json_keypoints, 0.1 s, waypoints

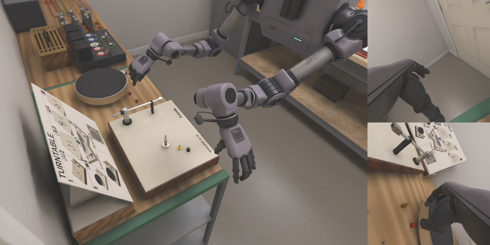R 547 -426 973, 26 -33 -91, 94 31 15, 18, tips 15 23 124, 22 69 126, 5 44 75, -11 40 67, -27 37 60. L 592 222 1058, 1 0 -100, -15 -99 0, 96, tips 15 12 123, 26 -105 124, 5 -106 125, -16 -106 122, -40 -102 103. Base. Camera 990 461 1697, -45 -53 -72, -78 62 4
{"right": {"points": [515.9, -385.4, 1081.9, 529.3, -431.5, 970.2, 565.1, -419.5, 976.1], "thumb": [15.0, 23.2, 124.3], "index": [22.5, 69.3, 125.6], "middle": [5.0, 43.5, 74.7], "ring": [-11.3, 40.0, 66.5], "little": [-27.0, 37.3, 59.6]}, "left": {"points": [591.0, 221.7, 1178.0, 583.8, 164.2, 1058.0, 600.6, 278.9, 1058.0], "thumb": [15.0, 12.0, 123.1], "index": [25.9, -105.4, 124.4], "middle": [5.0, -106.2, 125.3], "ring": [-16.1, -106.4, 121.7], "little": [-39.7, -102.0, 103.2]}, "base": [0.0, 0.0, 0.000]}

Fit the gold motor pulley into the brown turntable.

{"right": {"points": [508.7, -365.1, 1066.2, 538.1, -415.1, 959.4, 570.5, -395.2, 966.0], "thumb": [14.8, 23.2, 124.2], "index": [22.5, 69.0, 125.8], "middle": [5.0, 43.6, 74.0], "ring": [-11.1, 40.4, 65.8], "little": [-26.7, 37.4, 59.6]}, "left": {"points": [591.2, 222.0, 1178.7, 584.0, 164.4, 1058.7, 600.8, 279.2, 1058.7]}, "base": [0.2, -0.5, 0.000]}
